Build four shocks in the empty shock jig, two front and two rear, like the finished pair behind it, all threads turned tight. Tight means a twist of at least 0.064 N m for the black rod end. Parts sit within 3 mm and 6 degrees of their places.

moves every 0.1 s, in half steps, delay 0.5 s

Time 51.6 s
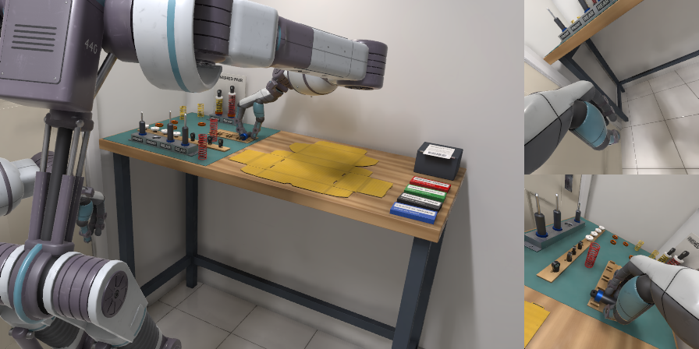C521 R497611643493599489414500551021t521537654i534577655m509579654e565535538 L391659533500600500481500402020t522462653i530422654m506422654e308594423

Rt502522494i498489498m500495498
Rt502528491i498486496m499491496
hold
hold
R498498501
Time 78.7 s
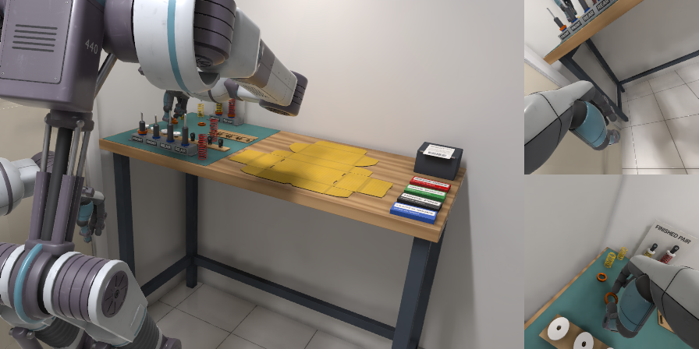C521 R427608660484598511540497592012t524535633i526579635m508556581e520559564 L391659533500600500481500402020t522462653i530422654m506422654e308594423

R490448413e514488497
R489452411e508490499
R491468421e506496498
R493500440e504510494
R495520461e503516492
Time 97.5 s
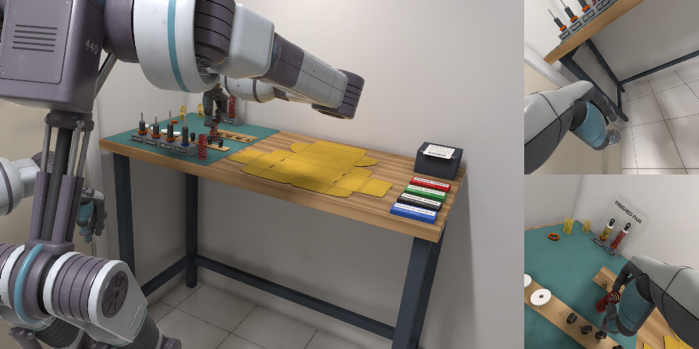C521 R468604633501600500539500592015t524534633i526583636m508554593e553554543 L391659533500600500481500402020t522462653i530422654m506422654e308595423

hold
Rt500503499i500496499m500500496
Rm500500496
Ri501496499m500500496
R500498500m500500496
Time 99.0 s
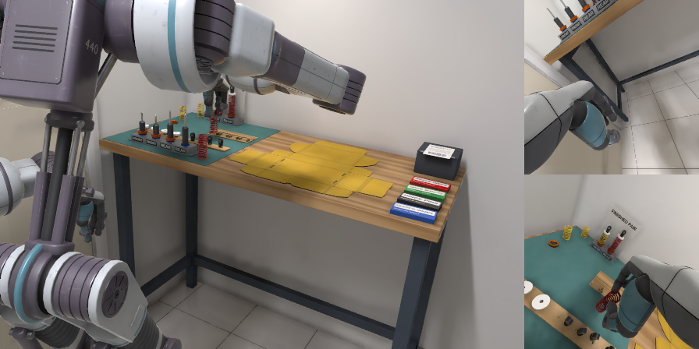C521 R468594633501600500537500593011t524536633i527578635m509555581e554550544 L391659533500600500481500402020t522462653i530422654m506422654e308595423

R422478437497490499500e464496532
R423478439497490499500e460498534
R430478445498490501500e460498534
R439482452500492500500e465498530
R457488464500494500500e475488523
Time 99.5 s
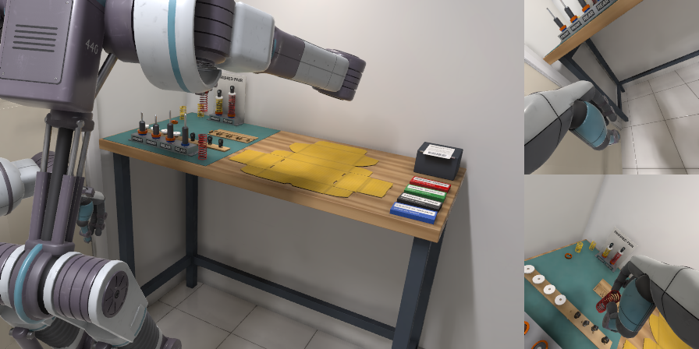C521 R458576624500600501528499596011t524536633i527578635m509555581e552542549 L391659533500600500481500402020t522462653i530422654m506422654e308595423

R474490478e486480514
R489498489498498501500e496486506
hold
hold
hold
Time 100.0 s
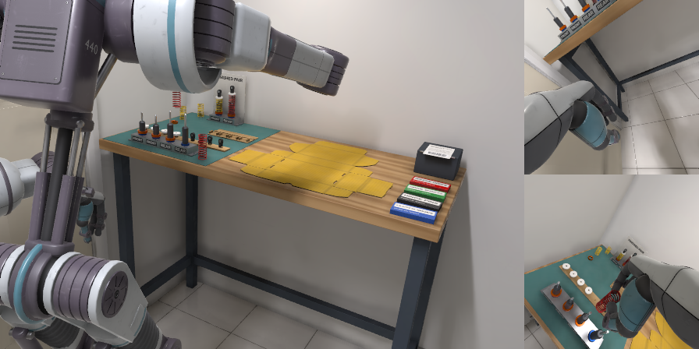C521 R439570609500600500520499598011t524536633i527578635m509555581e543542557 L391659533500600500481500402020t522462653i530422654m506422654e308595423

hold
R502518499503500501500
R502538499504500500500
R503552501
R503550501
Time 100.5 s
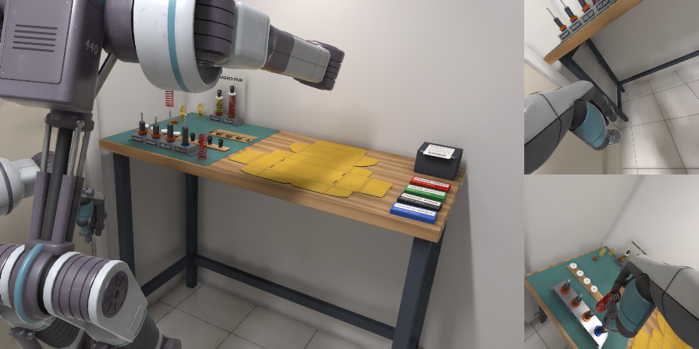C521 R435569606500600500518500598011t524536633i527578635m509555581e541539559 L391659533500600500481500402020t522462653i530422654m506422654e308594423

R500546500e506520489
R499538498e505514491
R500534500e503516492
R500536500e503520492
R500540500e502520490
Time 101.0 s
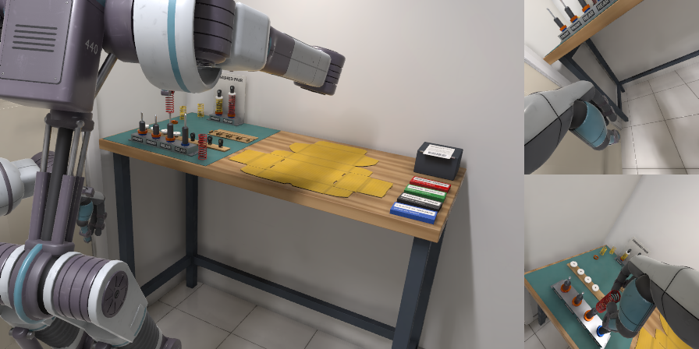C521 R435575606500600502518498598011t524536633i527578635m509555581e542543557 L391659533500600500481500402020t522462653i530422654m506422654e308594423

R499544498e502522490
R499538498e502518490
R500526500t500501500i500497499e501514493
R500512500i500499500e501506497
Rt500499500i500501500
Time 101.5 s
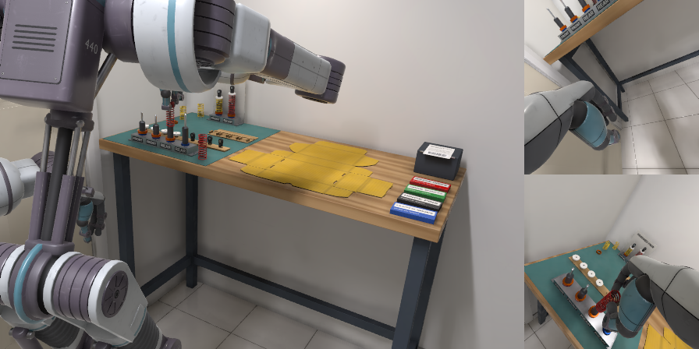C521 R435586606500600502518498598011t524536633i527578635m509555581e542548555 L391659533500600500481500402020t522462653i530422654m506422654e308594423

hold
Rt500499500i500501500
Rt500499500
Rt500496500i500503499
Rt500495499i500504499
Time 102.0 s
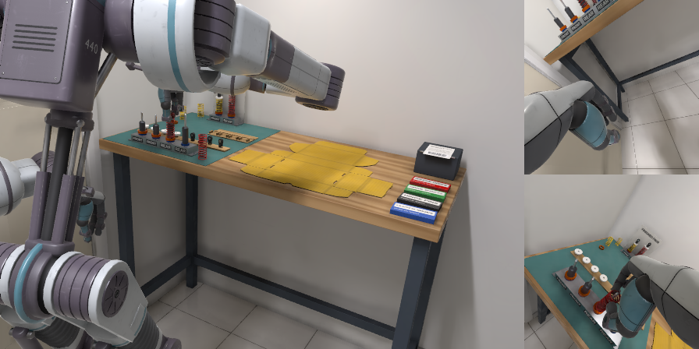C521 R435595606500600502518498598011t524535633i526578636m509555581e543552553 L391659533500600500481500402020t522462653i530422654m506422654e308594423

Rt500497500i499505500m500500502
Rm500499506
Rt500501500m500500507
Rt500501500m500500508
Rm500500506
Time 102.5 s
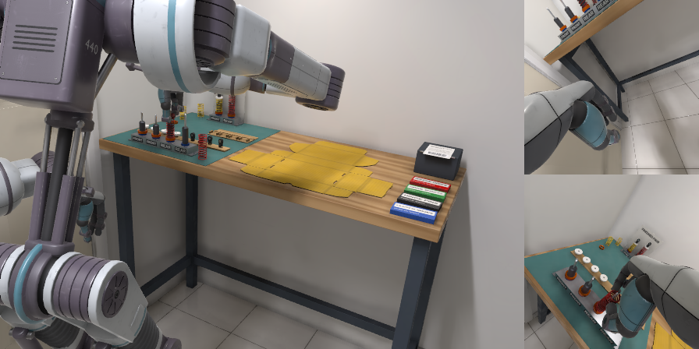C521 R435595606500600502518498598014t524533633i526580636m509555581e543552553 L391659533500600500481500402020t522462653i530422654m506422654e308595423

Rm500500505
hold
R500496500
R500474500
R501450502
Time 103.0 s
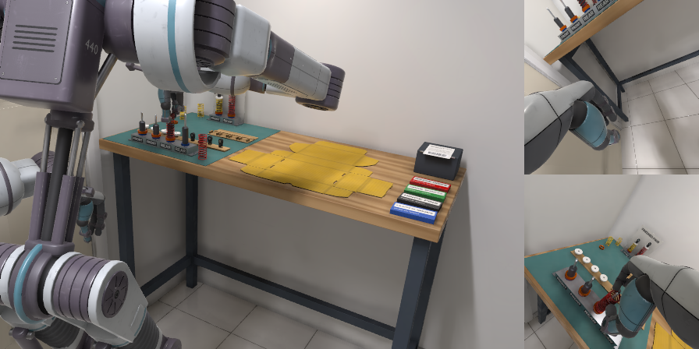C521 R435595606500600502518498598019t524531633i525585635m509554588e543552553 L391659533500600500481500402020t522462653i530422654m506422654e308595423

R500424504e498460516
R499414513t500499501i500501500e496450521
R498440548e489462522
R500484584t500499500e484482519
R501512608e479494517
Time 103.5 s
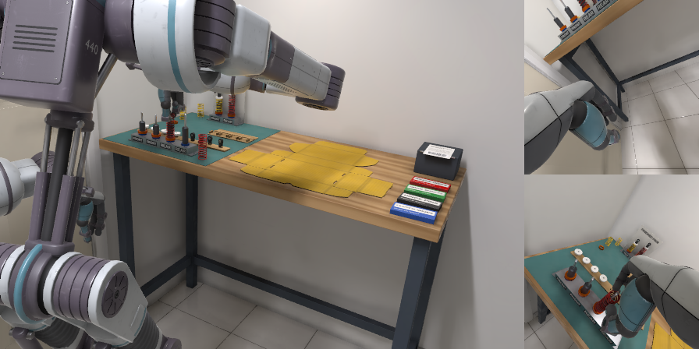C521 R435593606500600502518498598019t524531633i525585635m509554593e543551554 L391659533500600500481500402020t522462653i530422654m506422654e308595423

R501522612e476498516
R500526610500500500500e473502518
R501526608e469504519
R501526608e465504519
R502528610e463502520
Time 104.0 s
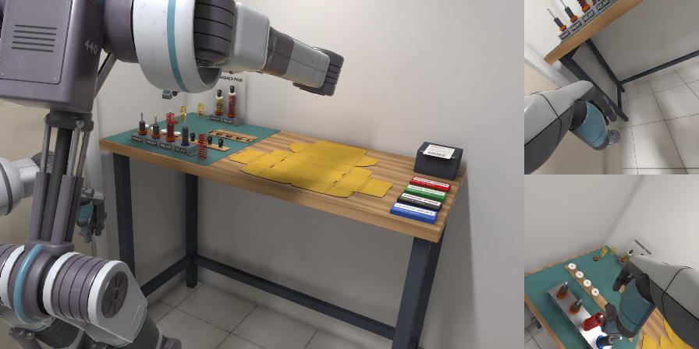C521 R435578615500600502518498598020t524530634i525586636m509554593e540542558 L391659533500600500481500402020t522462653i530422654m506422654e308595423

R502528610e457502522
R501528608501500502500e452502524
R501526608e448500526
R501526608e442498528
R501528608502500499500e433500527
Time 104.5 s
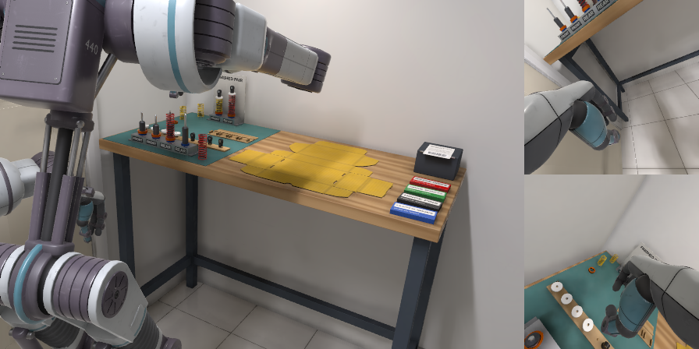C521 R436584644501600500518500598020t524530633i525586636m509554593e532542564 L391659533500600500481500402020t522462653i530422654m506422654e308595423

R501526608e427496528
R499524598e428496525
R500522584e433496521
R501514560
R502508536
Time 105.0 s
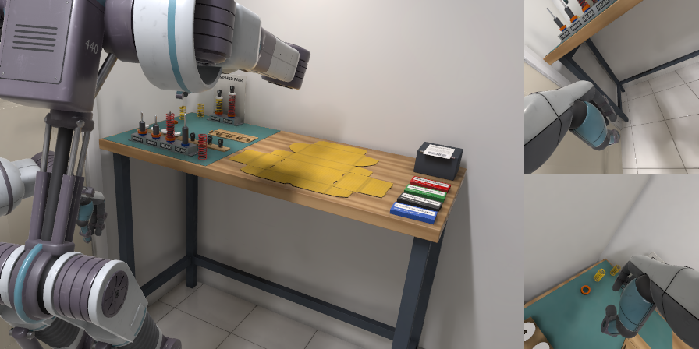C521 R436590673500600499518501598020t524530633i525586636m509554593e518542571 L391659533500600500481500402020t522462653i530422654m506422654e308595423

R502506516
hold
hold
hold
hold
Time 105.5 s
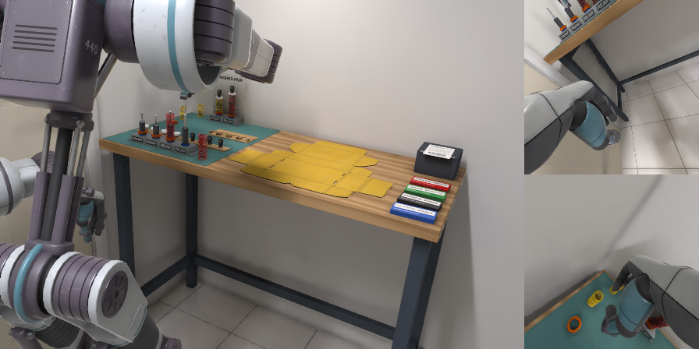C521 R436596696500600498518502598020t524530633i525586636m509554593e500540577 L391659533500600500481500402020t522462653i530422654m506422654e308595423

R483522505
R469544509
R472556505
R488548503
R500538500
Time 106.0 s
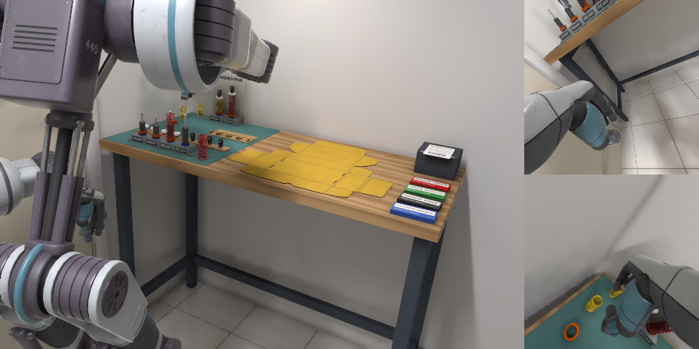C521 R436596698500600500518500598020t524530633i525586636m509554593e498540577 L391659533500600500481500402020t522462653i530422654m506422654e308595423

R502528499
R500514500
hold
R498500501
Rt500502500i500498499
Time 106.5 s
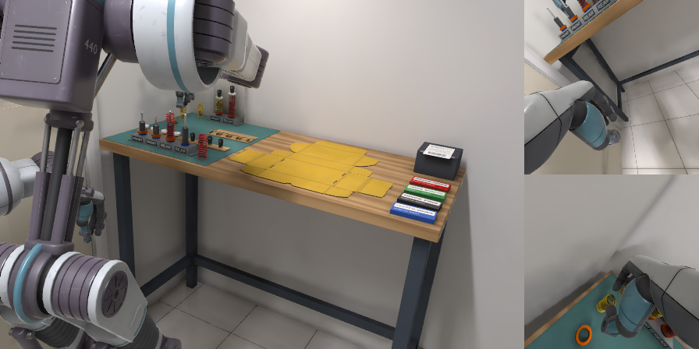C521 R431606699500600500518500598020t524530633i525586636m509554593e492544578 L391659533500600500481500402020t522462653i530422654m506422654e308595423

Rt500505500i500495499
Ri500495500
Ri501495500
Rt500502500i500496500
Ri501495500
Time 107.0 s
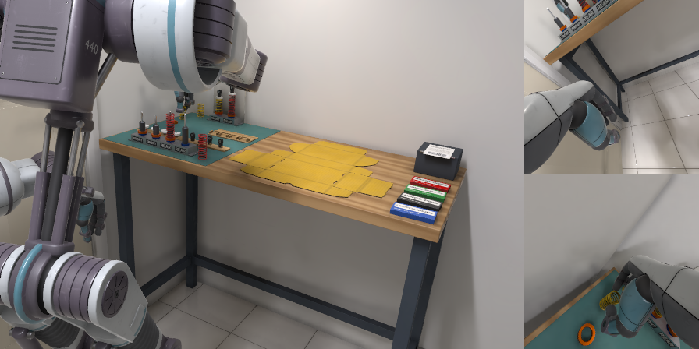C521 R431610699500600500518500598020t524530633i525586636m509554593e491546577 L391659533500600500481500402020t522462653i530422654m506422654e308595423

Rt500498500i500500501
Rt500500499i500499499m500500499
Rt500502499i500498499m500499496
hold
Rt500503499i500497499m500500496
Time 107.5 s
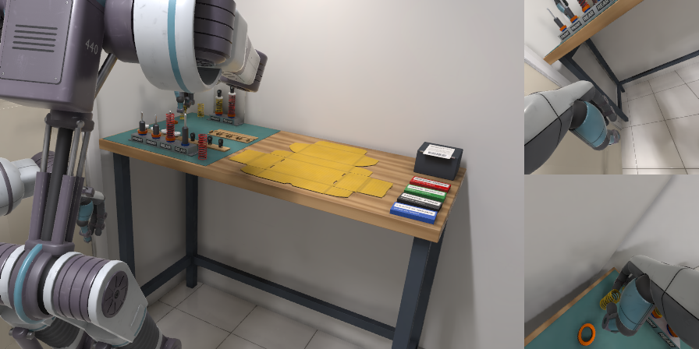C521 R431610699500600500518500598012t524535633i526580635m509554593e491546577 L391659533500600500481500402020t522462653i530422654m506422654e308595423

Ri500496499m500500496
Rm500500496
R500498500t500502500m500500496
R500486500m500500496
R498470496e510480504
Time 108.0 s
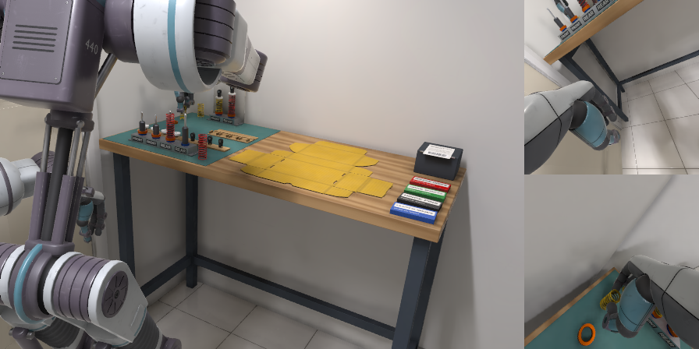C521 R431610699500600500518500598011t524535633i526578635m509554590e491546577 L391659533500600500481500402020t522462653i530422654m506422654e308595423

R495456483t500503499m500501497
R488452461
R483462433
R478468414e559500486
R473474403e557502485
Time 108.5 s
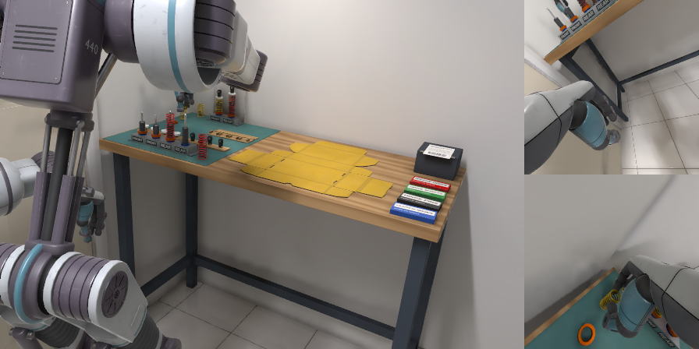C521 R431609699500600500518500598010t524535633i526578635m509554584e491546577 L391659533500600500481500402020t522462653i530422654m506422654e308595423

R472472401e547502487
R472474401e540504486
R472472401e532500489
R470474400e527500491
R472476401e520502492
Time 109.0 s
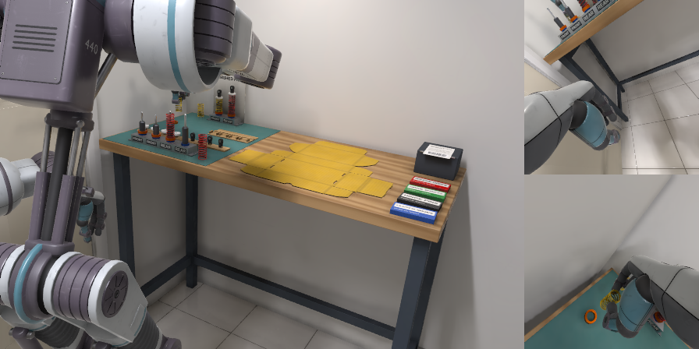C521 R428599687500600501518499598011t524535633i526578635m509555581e503544576 L391659533500600500481500402020t522462653i530422654m506422654e308594423

R470474402e515502494
R472474401e509500496
R472476401e506500498
R471472404
R472476410
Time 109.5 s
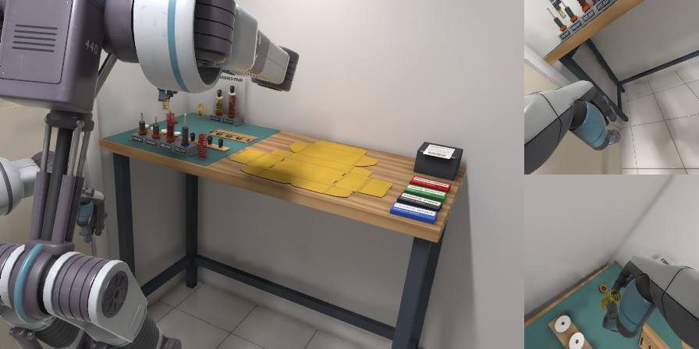C521 R420591661500600501518499598011t524535633i526578635m509555581e514544572 L391659533500600500481500402020t522462653i530422654m506422654e308595423

R477480423497502499500e493500503
R484486446e493496505
R489490468e495496504
R493498483
hold
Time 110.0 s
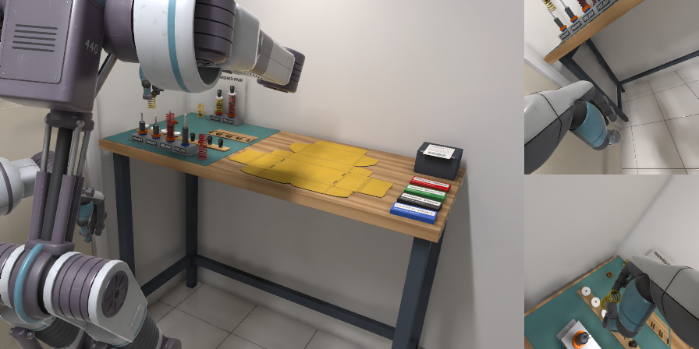C521 R413584635500600501518499598011t524535633i526578635m509555581e517545570 L391659533500600500481500402020t522462653i530422654m506422654e308594423

R500500500
hold
hold
hold
R498520496507500501500
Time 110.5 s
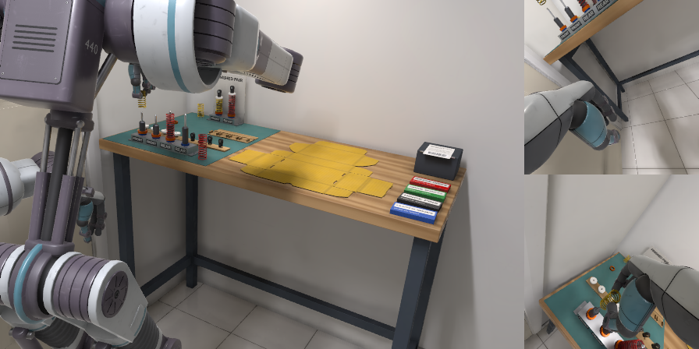C521 R409581622500600500519499598011t524535633i526578635m509555581e515545571 L391659533500600500481500402020t522462653i530422654m506422654e308595423

R498538494512500502500
R498550494509500501500
R499548498e503520492
R500540500
R500530500
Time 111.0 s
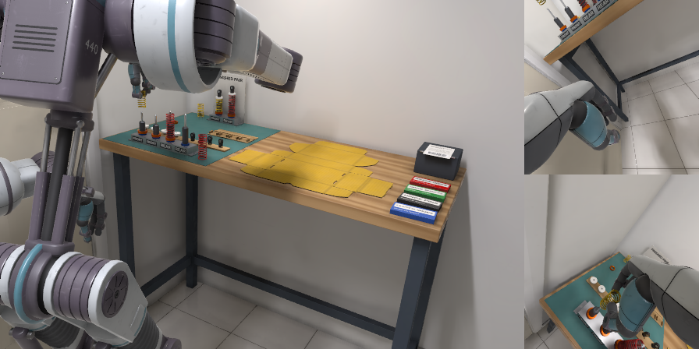C521 R409581622500600500519499598011t524535633i526578635m509555581e515545571 L391659533500600500481500402020t522462653i530422654m506422654e308595423

R500532500
R500538500
R500534500
R500522500t500502499i500497499
R500510500t500501500i500499500
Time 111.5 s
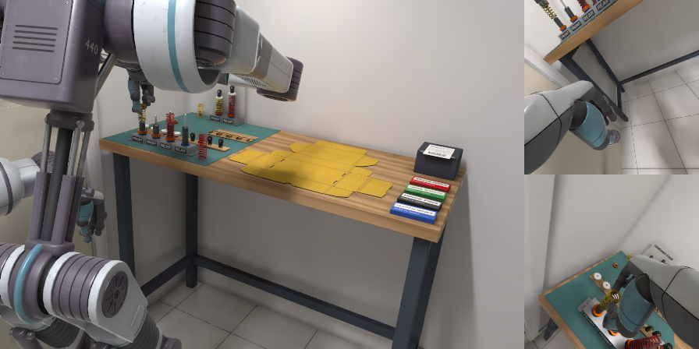C521 R409592621500600506519494598011t524535633i526578635m509555581e516551569 L391659533500600500481500402020t522462653i530422654m506422654e308595423

Rt500499500i500501500
hold
Rt500499500i500501500
Rt500499500i500501500
Rt500496500i499503499
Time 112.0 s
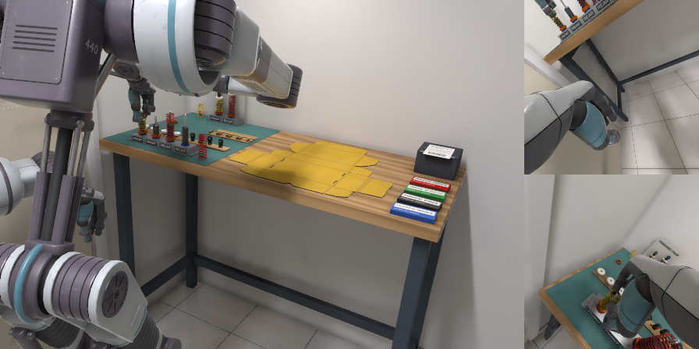C521 R409600621500600506519495598011t524535633i526578635m509555581e516555567 L391659533500600500481500402020t522462653i530422654m506422654e308595423

Rt500495500i499506500m500499504
Rt500497500i499505500m500500507
Rt501500500m500499509
Rt500501500m500500507
Rt500501500m500500505
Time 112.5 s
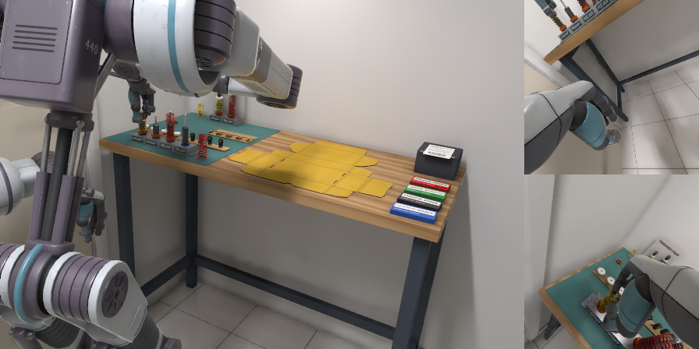C521 R409600621500600506519494598014t524534633i526580636m509555581e516555567 L391659533500600500481500402020t522462653i530422654m506422654e308595423

hold
hold
R500478500m500500501e500482506
R500452500e500470511
R501422502e500462515
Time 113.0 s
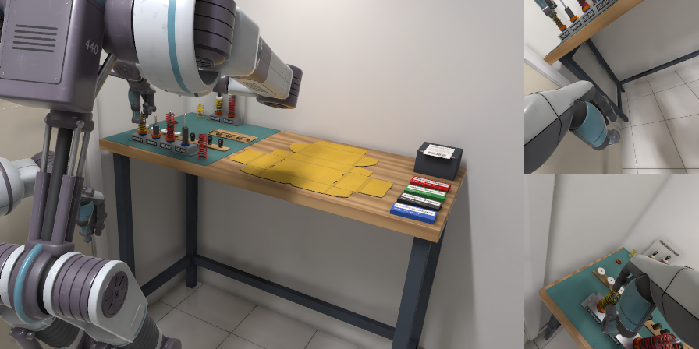C521 R409600621500600506519494598019t524531633i525585636m509554591e516555567 L391659533500600500481500402020t522462653i530422654m506422654e308595423

R502418506501502502500t500499500i500502500e501462513
R515444537500506506500t500496500i500504500e507474506
R528484573499508509500e514490497
R538520592499510509500e516508491
R539530599501508508500e511510491
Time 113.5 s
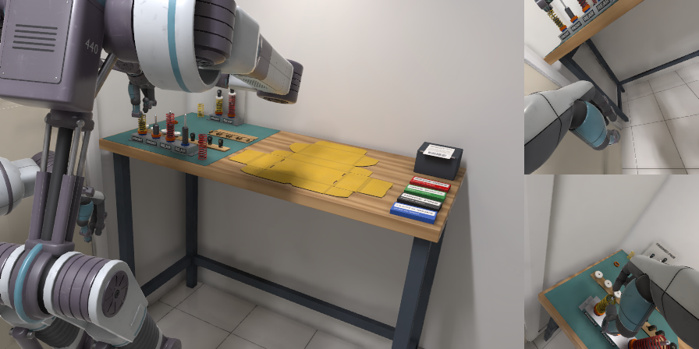C521 R409593621500600506519494598019t524531633i525585636m509554593e517552568 L391659533500600500481500402020t522462653i530422654m506422654e308594423

R537538595501508508500e508514492
R536536593503508507500e502514495
R536536593503508507500e498514496
R537536595503508507500e493512499
R537538595504508509500e489512500
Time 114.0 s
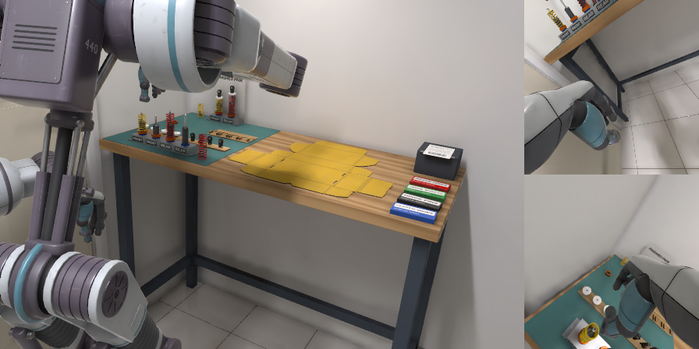C521 R415586637494600506525496597024t524527633i525589636m509554593e519547569 L391659533500600500481500402020t522462653i530422654m506422654e308594423

R536538593504508509500e486512502
R535534585503508507500e482510503
R530528572505508507500e480510504
R519520551e486506503
R513516531503502501500
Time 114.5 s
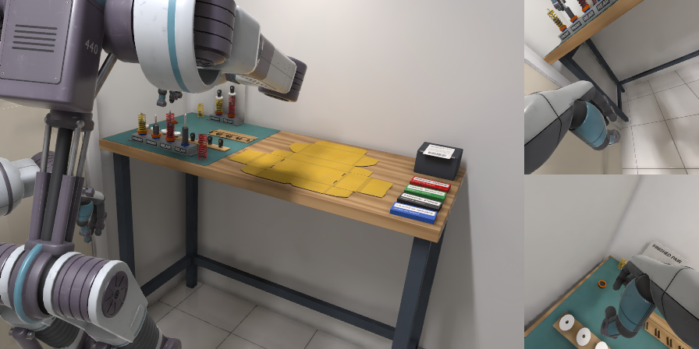C521 R424595661488599507532497595024t524527633i525589636m509554593e518550568 L391659533500600500481500402020t522462653i530422654m506422654e308595423

R506508515503502501500
hold
hold
hold
hold
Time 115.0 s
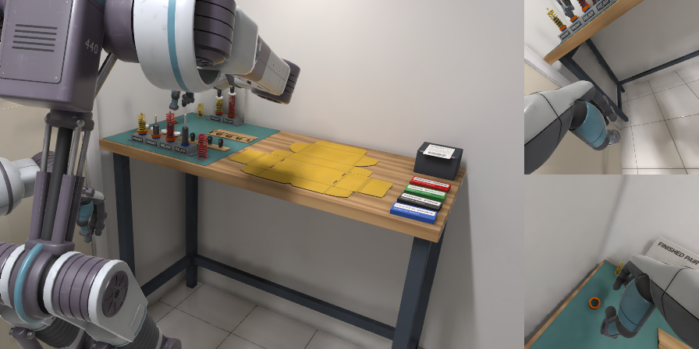C521 R431602680483598509538498593024t524527633i525589636m509554593e514552569 L391659533500600500481500402020t522462653i530422654m506422654e308594423

R487518505
R474536511
R467548514499500498500
R470544512
R479542507
R493536503e487512499
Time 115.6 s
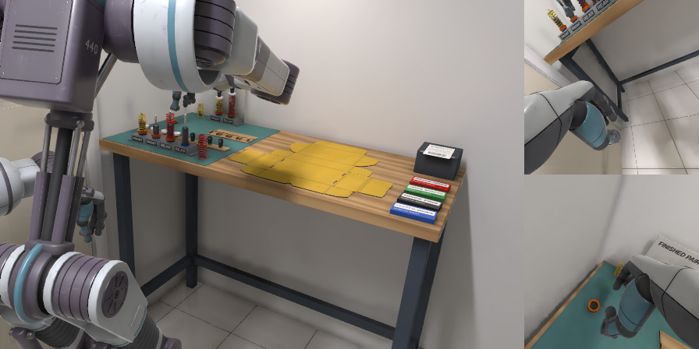C521 R432603681483598510539497592024t524527633i525589636m509554593e513552569 L391659533500600500481500402020t522462653i530422654m506422654e308595423

R501528502e495506498
R500520500e497506499
hold
hold
hold
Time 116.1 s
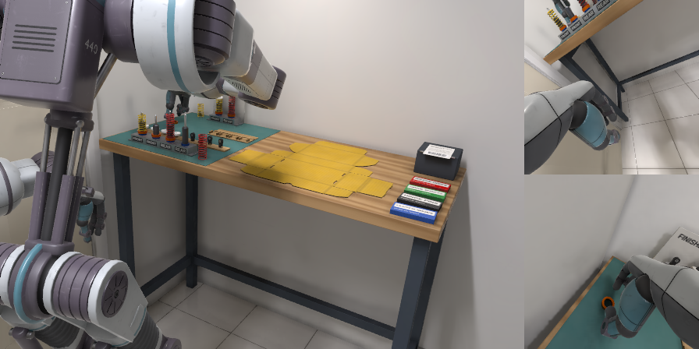C521 R425614684484598509539498592024t524527633i525589636m509554593e504557570 L391659533500600500481500402020t522462653i530422654m506422654e308595423

Rt500502500i500498500
Rt500505500i500495500
Ri500495500
Rt500504500i500495500
Ri501495500
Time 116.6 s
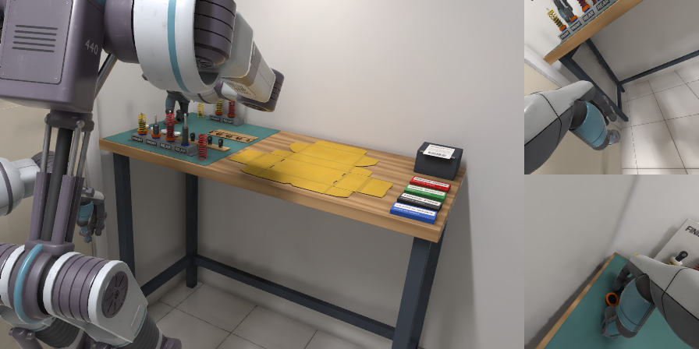C521 R424618684484598510539497592024t524527633i525589636m509554593e503558570 L391659533500600500481500402020t522462653i530422654m506422654e308595423

Ri501495500
Rt500502500i501495500
Rt500503500i500495500
Rt500499499i500499499
Rt500501498i500498498m500500498
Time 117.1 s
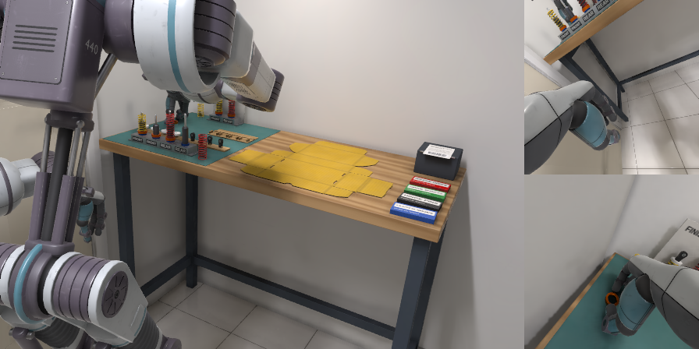C521 R425618684484598510539497592016t524532633i525583636m509554593e503558570 L391659533500600500481500402020t522462653i530422654m506422654e308595423

Rt500502498i500497498m500499496
Rt500504499
Rm500500496
Rt500502500m500500496
Ri501496499m500500496
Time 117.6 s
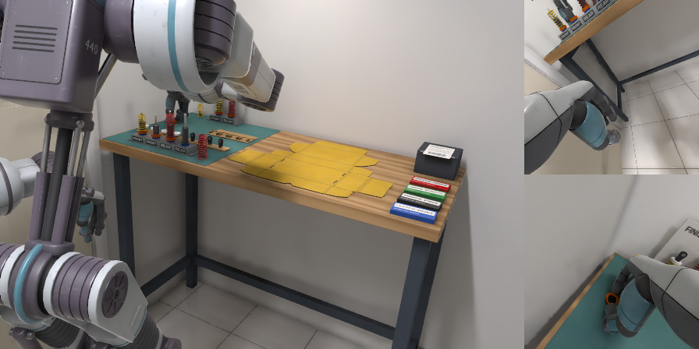C521 R425618684484598510539497592013t524533633i526579636m509554593e503558570 L391659533500600500481500402020t522462653i530422654m506422654e308595423

Rm500500496
R501494502
R500484500m500501497
R499468498
R502456490
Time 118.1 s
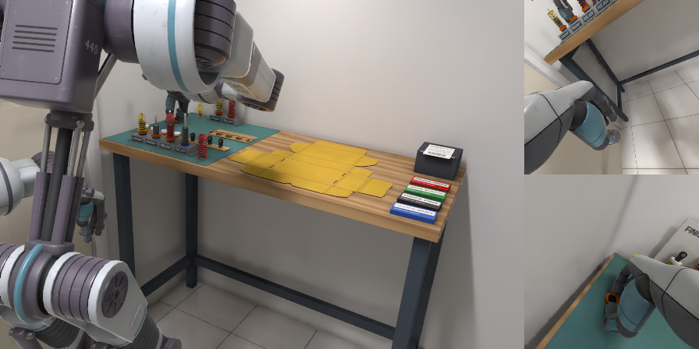C521 R425618684484598510539497592011t524535633i526579635m509554587e503558570 L391659533500600500481500402020t522462653i530422654m506422654e308595423

R511452463m500501498
R519454431e566490481
R526458411e578492474
R528458406e575494471
R526462405e569498469
